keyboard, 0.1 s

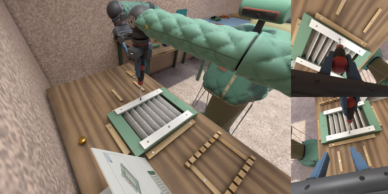R -65 280 686, 41 75 -52, -79 0 -61, 52. L -13 313 519, 1 100 0, 57 0 82, 29. Camera 532, 2 67 75, 100 -3 0

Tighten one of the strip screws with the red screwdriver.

L> f1 e4 x29
